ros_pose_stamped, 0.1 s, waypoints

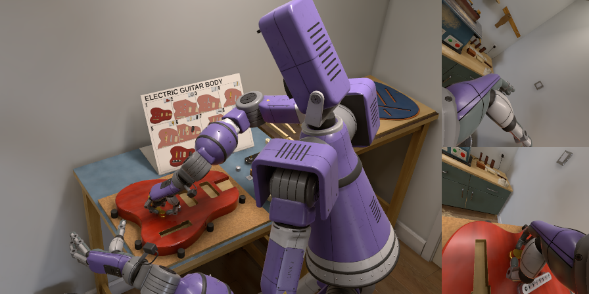R 476 91 65, 0 -2 -100, 92 39 0, 12, tips 17 27 106, 18 65 108, 6 44 64, -10 42 56. L 430 432 309, 72 -70 1, -69 -71 12, 96, tips 15 12 123, 21 -106 124, 4 -106 125, -13 -107 122. Base. Camera -185 1080 1181, 35 -74 -58, -89 -46 5
right_pose: {position: {x: 0.4761, y: 0.0908, z: 0.0654}, orientation: {x: 0.552, y: 0.834, z: -0.007, w: 0.006}}
right_gripper: {position: 0.0122}
right_thumb: {thumb_x: 0.0175, thumb_y: 0.0273, thumb_z: 0.1060}
right_index: {index_x: 0.0176, index_y: 0.0645, index_z: 0.1079}
right_middle: {middle_x: 0.0065, middle_y: 0.0445, middle_z: 0.0641}
right_ring: {ring_x: -0.0100, ring_y: 0.0421, ring_z: 0.0561}
left_pose: {position: {x: 0.4304, y: 0.4317, z: 0.3095}, orientation: {x: 0.669, y: -0.224, z: 0.640, w: 0.306}}
left_gripper: {position: 0.0960}
left_thumb: {thumb_x: 0.0150, thumb_y: 0.0120, thumb_z: 0.1231}
left_index: {index_x: 0.0211, index_y: -0.1056, index_z: 0.1242}
left_middle: {middle_x: 0.0040, middle_y: -0.1062, middle_z: 0.1253}
left_ring: {ring_x: -0.0125, ring_y: -0.1069, ring_z: 0.1215}
base: {forward: 0.0000, left: 0.0000, turn_left: 0.000}

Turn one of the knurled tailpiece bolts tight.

right_pose: {position: {x: 0.4779, y: 0.0917, z: 0.0634}, orientation: {x: 0.252, y: 0.968, z: -0.004, w: -0.001}}
right_gripper: {position: 0.0108}
right_thumb: {thumb_x: 0.0173, thumb_y: 0.0285, thumb_z: 0.1057}
right_index: {index_x: 0.0174, index_y: 0.0656, index_z: 0.1073}
right_middle: {middle_x: 0.0065, middle_y: 0.0435, middle_z: 0.0739}
right_ring: {ring_x: -0.0099, ring_y: 0.0402, ring_z: 0.0649}
left_pose: {position: {x: 0.4300, y: 0.4323, z: 0.3084}, orientation: {x: 0.667, y: -0.231, z: 0.637, w: 0.308}}
base: {forward: -0.0002, left: -0.0002, turn_left: 0.000}
